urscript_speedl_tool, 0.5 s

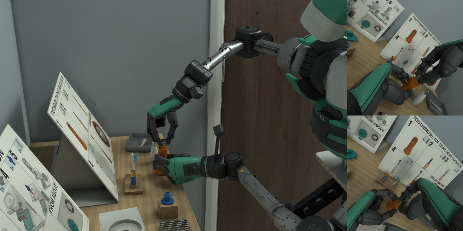R -38 451 1045, -2 100 1, -100 -2 -9, 8, tips 15 29 124, 24 51 125, 7 53 127, -10 40 60, -21 39 54. L -35 508 1037, -55 21 81, 82 0 57, 20, tips 17 -26 124, 26 -60 126, 8 -62 125, -10 -43 56, -22 -42 51. Base. Camera 562, 0 34 94, 100 1 0

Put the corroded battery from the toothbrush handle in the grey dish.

speedl(in_tool([0.000, 0.001, -0.042, 0.00, 0.00, 0.00]), a=5) # right
rq_move(255) # right
set_thumb([0.001, 0.006, -0.002]) # right
set_index([-0.001, -0.001, -0.003]) # right
set_middle([-0.002, -0.002, -0.002]) # right
set_ring([-0.001, 0.003, -0.004]) # right
set_little([-0.001, 0.002, -0.005]) # right
speedl(in_tool([0.000, 0.000, 0.000, 0.00, 0.00, 0.00]), a=5) # left
rq_move(242) # left
set_thumb([0.003, -0.001, 0.000]) # left
set_index([0.000, 0.000, 0.000]) # left
set_middle([0.000, 0.000, 0.000]) # left
set_ring([0.000, 0.000, 0.000]) # left
set_little([0.000, 0.000, 0.000]) # left
set_base([0.000, 0.000, 0.000])
